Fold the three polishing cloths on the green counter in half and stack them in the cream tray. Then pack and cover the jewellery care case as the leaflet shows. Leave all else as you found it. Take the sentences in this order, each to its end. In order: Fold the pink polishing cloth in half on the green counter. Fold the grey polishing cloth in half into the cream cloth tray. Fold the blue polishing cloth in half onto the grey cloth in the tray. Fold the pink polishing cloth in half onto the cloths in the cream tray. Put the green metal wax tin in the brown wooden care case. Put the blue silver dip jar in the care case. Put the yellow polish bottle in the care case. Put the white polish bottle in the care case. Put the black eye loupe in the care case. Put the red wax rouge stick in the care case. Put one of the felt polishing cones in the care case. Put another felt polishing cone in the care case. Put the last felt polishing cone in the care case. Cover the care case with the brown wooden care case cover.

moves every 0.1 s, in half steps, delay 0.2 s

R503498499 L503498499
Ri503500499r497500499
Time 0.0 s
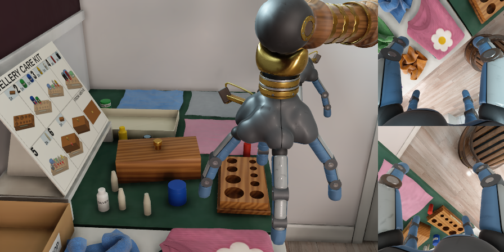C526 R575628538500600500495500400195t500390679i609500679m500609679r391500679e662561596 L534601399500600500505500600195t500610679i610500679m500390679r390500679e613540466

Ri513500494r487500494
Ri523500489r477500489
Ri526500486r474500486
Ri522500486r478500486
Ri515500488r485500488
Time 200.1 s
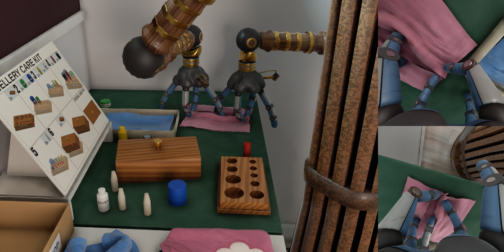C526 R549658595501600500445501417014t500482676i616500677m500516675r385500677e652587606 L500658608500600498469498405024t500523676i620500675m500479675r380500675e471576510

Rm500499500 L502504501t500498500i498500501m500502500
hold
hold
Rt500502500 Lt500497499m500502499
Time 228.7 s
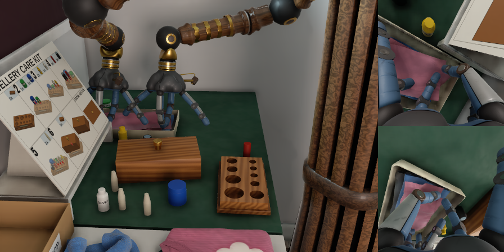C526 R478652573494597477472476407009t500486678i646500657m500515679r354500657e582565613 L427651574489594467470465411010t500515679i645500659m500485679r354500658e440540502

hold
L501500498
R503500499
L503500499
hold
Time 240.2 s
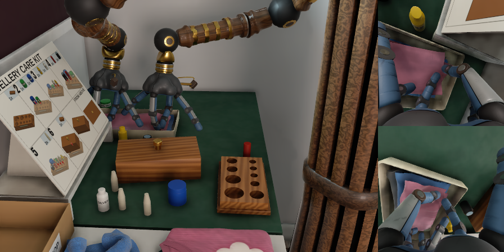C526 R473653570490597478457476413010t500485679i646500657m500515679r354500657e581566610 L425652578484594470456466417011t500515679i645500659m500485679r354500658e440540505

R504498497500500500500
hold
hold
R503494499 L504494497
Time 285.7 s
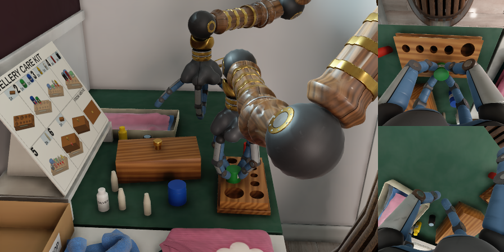C526 R509637558500600500480500402010t500485679i646500657m500515679r354500657e588563626 L529645485500600500568500426033t500526678i525500678m500473678r472500678e542569382

L501506498t499487494
L501506498t499487494
L501506498t499487493
Lt499487493
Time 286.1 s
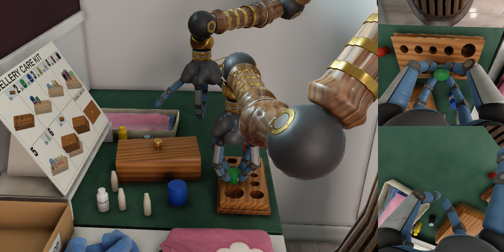C526 R509637558500600500480500402010t500485679i646500657m500515679r354500657e588563626 L529647485500600500568500426033t500526678i525500678m500473678r472500678e542569382

Lt499487493
Lt499487494
Lt499487494
Lt499490495i487500494m499515493r517500492
Lt500497498i495500498m500505498r506500497
Lt500501500i501500500m500499500r499500500
Lt500501500i501500500m500499500r499500500
Lt500502500i502500500m500498500r499500500
Lt500502500i502500500m500498500r498500500
Lt500506500i507500500m500495500r494500500
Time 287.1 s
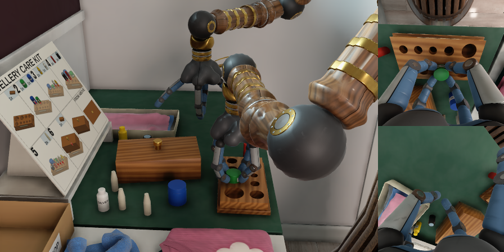C526 R509637558500600500480500402010t500485679i646500657m500515679r354500657e588563626 L529648485500600500568500426038t500528678i527500679m500470679r470500679e543569382

Lt500511500i513500500m500489500r488500500
Lt500512500i513500500m500489500r489500500
Lm500491500
Li505500500
hold
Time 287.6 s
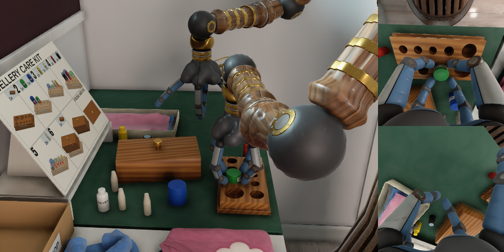C526 R509637558500600500480500402010t500485679i646500657m500515679r354500657e588563626 L529648485500600500568500426057t500539678i538500679m500462679r460500678e543569382

hold
hold
L503492499
L503482499
L501470498
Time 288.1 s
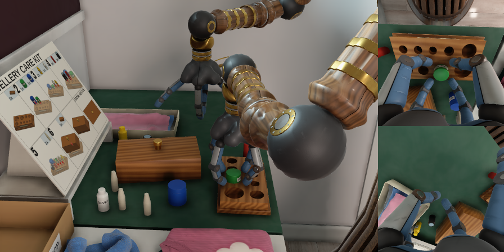C526 R509637558500600500480500402010t500485679i646500657m500515679r354500657e588563626 L529648485500600500568500426065t500542678i543500679m500457679r457500679e543569382

L501462498e484486501
L497464496e484484501
L489472494
L472478488
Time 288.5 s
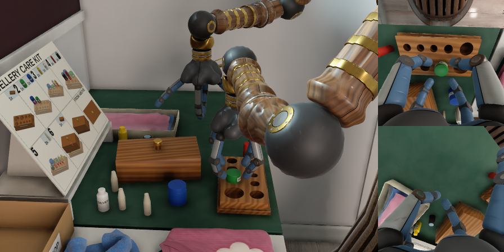C526 R509637558500600500480500402010t500485679i646500657m500515679r354500657e588563626 L529643485500600501568501426065t500542678i543500679m500457679r457500679e541568381

L457484482
L444488478497500501500
L439490475
L440492476
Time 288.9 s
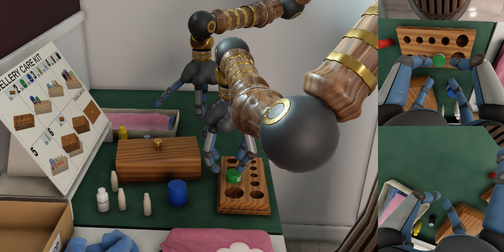C526 R509637558500600500480500402010t500485679i646500657m500515679r354500657e588563626 L523637483500600500568500426065t500542678i543500679m500457679r457500679e539565380

L444494478
L447498480
L449502481e487482495
L451506481
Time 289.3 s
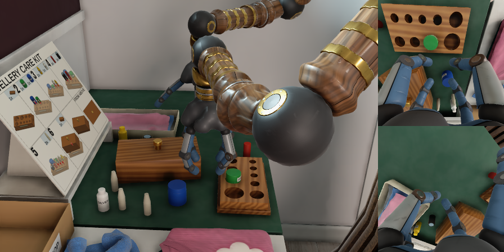C526 R509637558500600500480500402010t500485679i646500657m500515679r354500657e588563626 L511636479500600499567499426065t500542678i543500679m500457679r457500679e536561378

L453510482
L457512482
L463510485
L474506489
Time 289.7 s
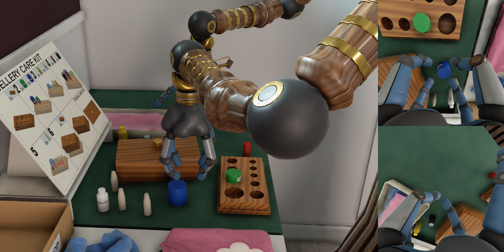C526 R509637558500600500480500402010t500485679i646500657m500515679r354500657e588563626 L499637475500600499568499426065t500542678i543500679m500457679r457500679e534558378

L486504493
hold
hold
hold
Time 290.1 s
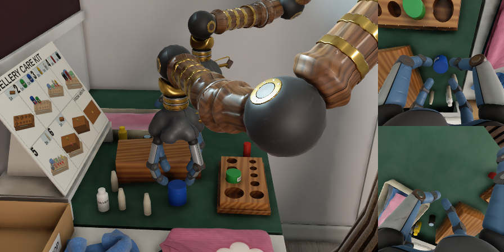C526 R509637558500600500480500402010t500485679i646500657m500515679r354500657e588563626 L492639473500600499568500426065t500542678i543500679m500457679r457500679e533557378

L501502498
L501506498
L503510499
L503514499
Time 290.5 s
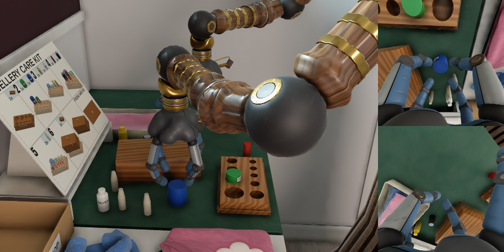C526 R509637558500600500480500402010t500485679i646500657m500515679r354500657e588563626 L491639472500600499568500426065t500542678i543500679m500457679r457500679e533557378

L501518498
L501518498503502499500
L503518499
L503518499e497502505
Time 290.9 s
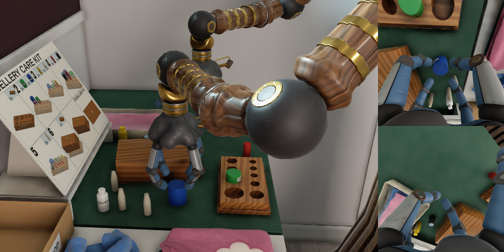C526 R509637558500600500480500402010t500485679i646500657m500515679r354500657e588563626 L491643472500600499567500426065t500542678i543500679m500457679r457500679e534558378

L501518498
L501516498
L503512499
L503506499
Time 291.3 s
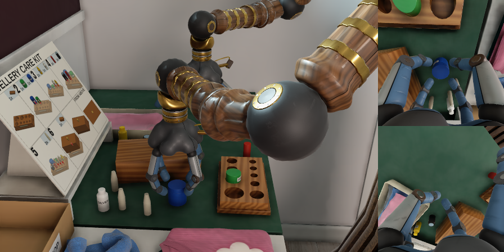C526 R509637558500600500480500402010t500485679i646500657m500515679r354500657e588563626 L491647472500600500567500426065t500542678i543500679m500457679r457500679e534559379

L501502498
hold
hold
Lt500498500i497500500m500503500r502500500
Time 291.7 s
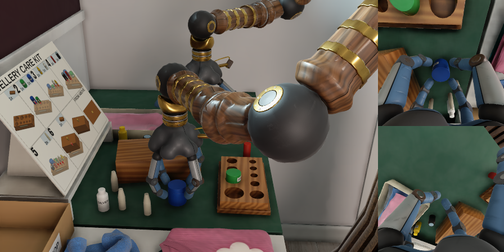C526 R509637558500600500480500402010t500485679i646500657m500515679r354500657e588563626 L491649472500600500567500426065t500542678i543500679m500457679r457500679e535560379

Lt500496500i495500500m500505500r504500500
Li495500500
Lt500496500i495500500m500505500r504500500
Lt500496500i495500500m500505500r504500500
Lt500496500i495500500m500505500r504500500
Lt500496500i495500500m500505500r504500500
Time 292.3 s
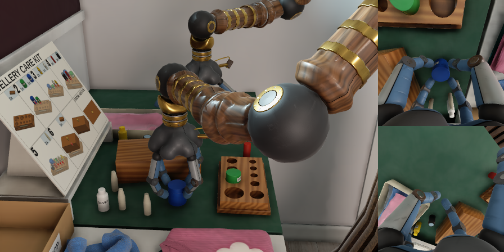C526 R509637558500600500480500402010t500485679i646500657m500515679r354500657e588563626 L491649472500600500567500426056t500538678i538500679m500462679r461500679e535560379

Lt500496500i495500500m500505500r504500500
Lt500496500i495500500m500505500r504500500
Lt500496501i499500500m500505500r504500501
Lt500501500m500500499r504500500
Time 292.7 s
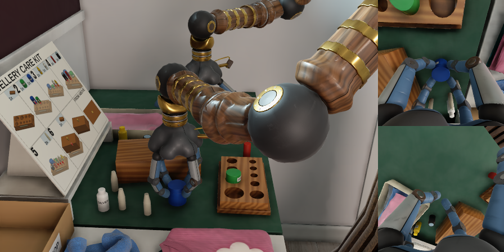C526 R509637558500600500480500402010t500485679i646500657m500515679r354500657e588563626 L491649472500600500567500426045t500533678i533500679m500468679r465500679e535560379

Lt500499500i498500499m501502499r501500500
Lt500494497i489500496m501510496r507500496
Lt500488495i482500492m500518492r514500493
Lt500485493i477500489m500523489r520500490
hold
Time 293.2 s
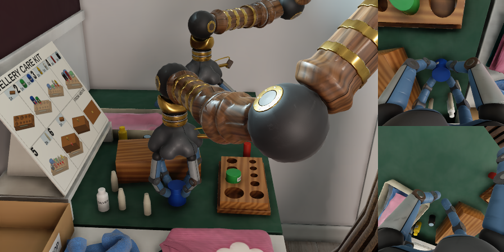C526 R509637558500600500480500402010t500485679i646500657m500515679r354500657e588563626 L491649472500600500567500426042t500531679i530500679m500470679r469500679e535560379

Li479500490m501521490
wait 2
L504494497
L504488497
L501478498
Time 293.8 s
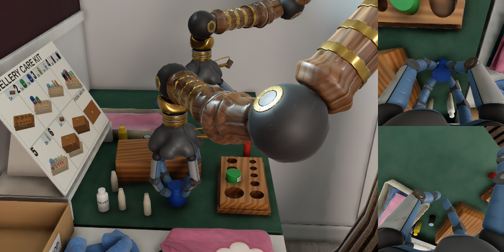C526 R509637558500600500480500402010t500485679i646500657m500515679r354500657e588563626 L491649472500600500567500426040t500530679i529500679m499471679r469500678e535560379

L501470498
L503466499
L504468500
L513472497
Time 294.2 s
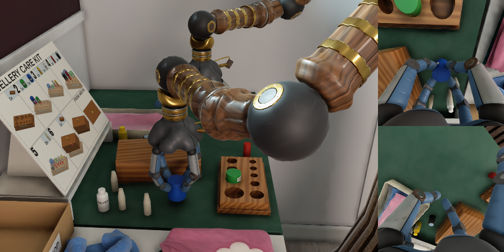C526 R509637558500600500480500402010t500485679i646500657m500515679r354500657e588563626 L491644472500600500567500426040t500530679i529500679m499471679r469500678e534559378

L522474496
L535476498500498500500e503494490
L542480497
L546486494
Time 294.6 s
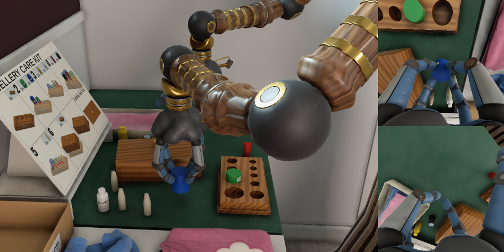C526 R509637558500600500480500402010t500485679i646500657m500515679r354500657e588563626 L494638472500600500567500426040t500530679i529500679m499471679r469500678e534558376

L546490494
L543494495
L540498496
L542500497
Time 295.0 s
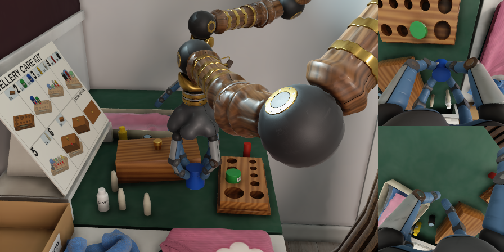C526 R509637558500600500480500402010t500485679i646500657m500515679r354500657e588563626 L503636472500600500568501426040t500530679i529500679m499471679r469500678e537558373

L543498495
L546500494e509504491
L544500493
L541500494
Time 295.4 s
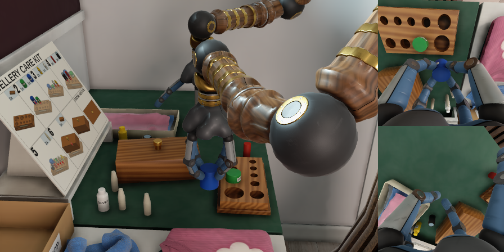C526 R509637558500600500480500402010t500485679i646500657m500515679r354500657e588563626 L513636471500600500568501426040t500530679i529500679m499471679r469500678e541560370

L540500496
L539502495498500499500
L534504495
L528508499
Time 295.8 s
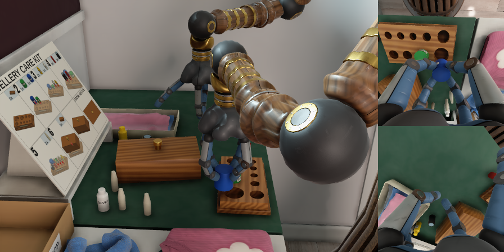C526 R509636558500600500480500402010t500485679i646500657m500515679r354500657e588563626 L522636470500600500568500426040t500530679i529500679m499471679r469500678e544562368

L519512498
L514514498
L508510497
L504504497
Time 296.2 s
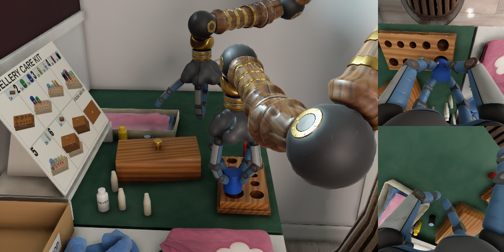C526 R509636558500600500480500402010t500485679i646500657m500515679r354500657e588563626 L526638470500600500568500426040t500530679i529500679m499471679r469500678e546563368

L503500499
hold
hold
hold
L501500498
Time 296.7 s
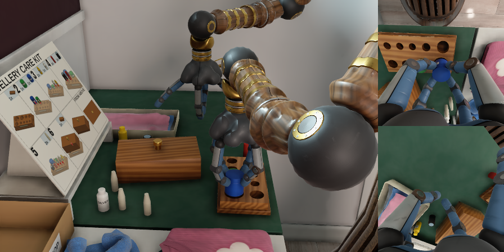C526 R509637558500600500480500402010t500485679i646500657m500515679r354500657e588563626 L527639470500600500568500426040t500530679i529500679m499471679r469500678e547564368

L502502501
L502504501
L503506499
L501506498
L501506498
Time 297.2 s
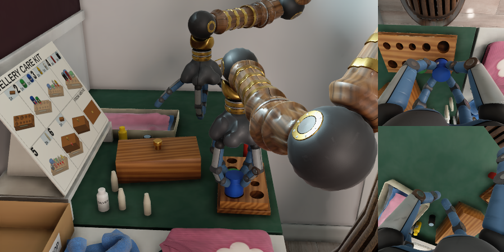C526 R509637558500600500480500402010t500485679i646500657m500515679r354500657e588563626 L527640470500600500568500426040t500530679i529500679m499471679r469500678e547564368

L503506499
L503508499
L501508498t500485493i480501490r519499491
L501506498
